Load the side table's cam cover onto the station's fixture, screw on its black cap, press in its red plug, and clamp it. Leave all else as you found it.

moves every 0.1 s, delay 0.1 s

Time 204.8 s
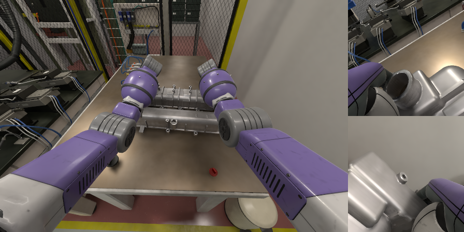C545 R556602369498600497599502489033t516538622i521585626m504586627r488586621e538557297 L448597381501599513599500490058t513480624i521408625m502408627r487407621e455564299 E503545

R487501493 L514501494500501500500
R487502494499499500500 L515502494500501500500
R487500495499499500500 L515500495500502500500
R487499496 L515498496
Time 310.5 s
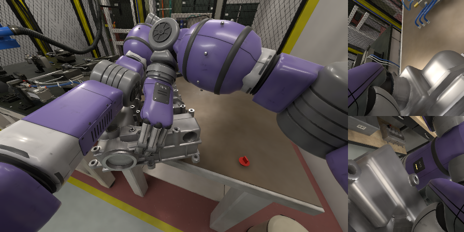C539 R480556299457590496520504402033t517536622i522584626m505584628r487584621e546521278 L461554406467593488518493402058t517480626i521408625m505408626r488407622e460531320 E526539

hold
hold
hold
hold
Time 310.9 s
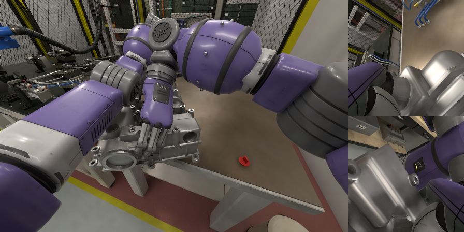C539 R480556299457590495520504402033t517536622i522584626m505584628r487584621e546521278 L460554406467593487518493402058t517480626i521408625m505408626r488407622e459531320 E526539

B499500499
B495502497
B488504494
B480506490
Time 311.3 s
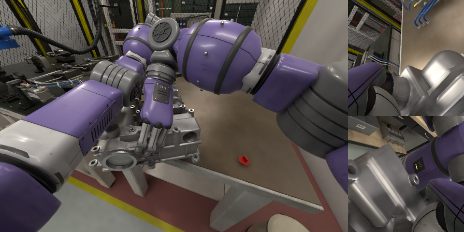C539 R480557299457590495520504402033t517536622i522584626m505584628r487584621e546521278 L460554406466593487518493402058t517480626i521408625m505408626r488407622e459531320 E526539

B473508486
B466510483
B461512480
B455514477
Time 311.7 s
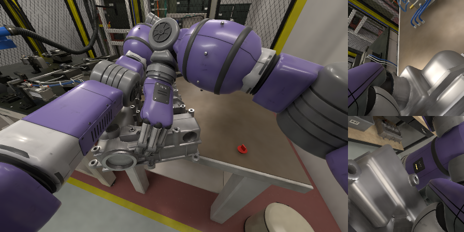C539 R480556299457590495520504402033t517536622i522584626m505584628r487584621e547521280 L460554406466593488518493402058t517480626i521408625m505408626r488407622e460531322 E526539

B451516474
B445518471
B441519470
B437520468
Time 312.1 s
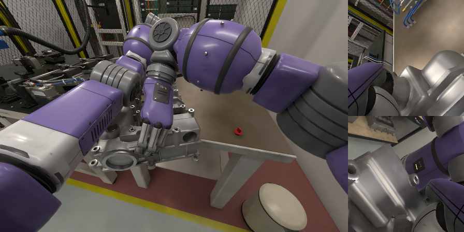C539 R480556299457590495520504402033t517536622i522584626m505584628r487584621e547521281 L460554406466593487518493402058t517480626i521408625m505408626r488407622e460531322 E526539

B434522466
B431523464
B430523463
B429523462
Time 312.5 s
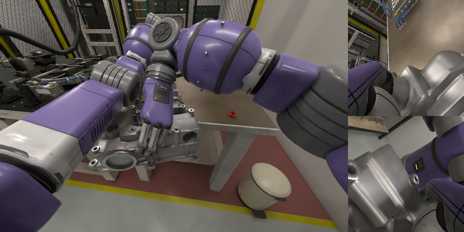C539 R480556299457590495519504402033t517536622i522584626m505584628r487584621e548521282 L460554406466593487518493402058t517480626i521408625m505408626r488407622e460531323 E526539

B430523464
B430523464
B430523464
B434522465
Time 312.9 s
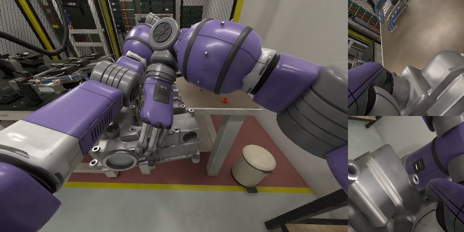C539 R480556299457590495520504402033t517536622i522584626m505584628r487584621e548521281 L461554406467593487518493402058t517480626i521408625m505408626r488407622e461531323 E526539

B436521466
B439520468
B443519471
B446518472
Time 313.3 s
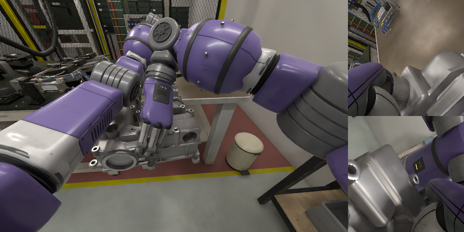C539 R480556299457590496519504402033t517536622i522584626m505584628r487584621e547521281 L460554406466593488518494402058t517480626i521408625m505408626r488407622e460531323 E526539

B452515475
B457513477
B463511480
B470509484
